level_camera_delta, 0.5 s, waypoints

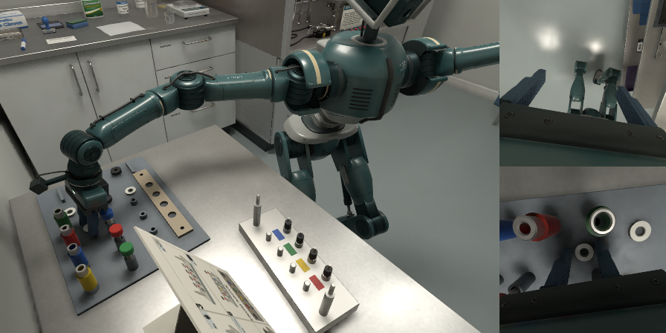R -368 581 477, -16 97 -17, -72 0 69, 38. L 642 316 662, 0 100 0, -94 0 -35, 110. Base. Camera 606, 2 63 77, 100 -3 0

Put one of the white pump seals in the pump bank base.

R500498500500500500462 B500500500
